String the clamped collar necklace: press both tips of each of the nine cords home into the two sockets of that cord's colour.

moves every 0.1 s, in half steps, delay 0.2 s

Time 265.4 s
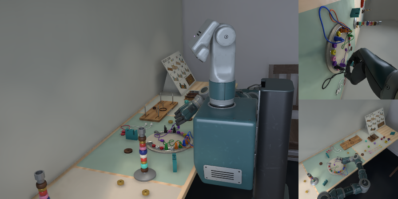C518 R527658616433567533456500410000t517538607i520550608m506544565r490542558l478541553e615607560

hold
Rm500500501
Rr500500501l501500501
Rt501505497i501494496
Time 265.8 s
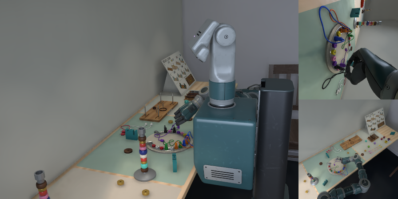C518 R527658616433567533456500410000t517538607i519550608m507544567r490542560l478540554e615607560

R502502497t501509495i502491494
R502504497t502513492i503488491m500501499r500500498l500500499
R500506496t502514492i503487491m500500497l500500498
R499506497m500500497r499501497
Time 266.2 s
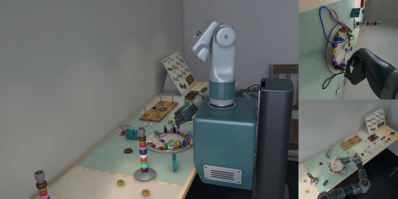C518 R527658616433567533456500410000t517538607i519550608m507544568r490542561l479540555e615607560

R497506498t502514492m500500497l500501498
R497506498m500501498r500501498
R497506498r500501498l500501498
R497508498m500501499
